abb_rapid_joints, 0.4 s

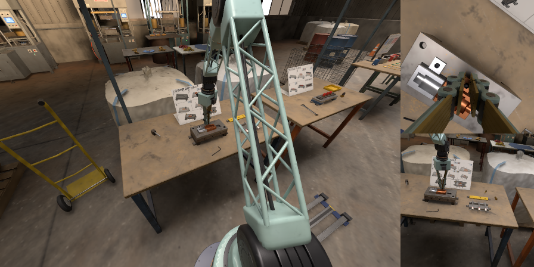R joints 17 46 94 0 40 -44, 828 -247 117, 0 0 -100, 45 -89 0, 10. Torso joints 189. Base. Camera 56 174 775, 67 -32 -67, -43 -90 0
MoveAbsJ [17.2,46.0,93.9,0.1,40.2,-43.9], vmax, fine, tool0;
g_MoveTo 9.6;
Set_torso [188.8];
Set_base [0.0,0.0,0.0];

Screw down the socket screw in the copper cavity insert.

MoveAbsJ [17.4,46.1,93.7,0.0,40.3,-22.3], vmax, fine, tool0;
g_MoveTo 0.0;
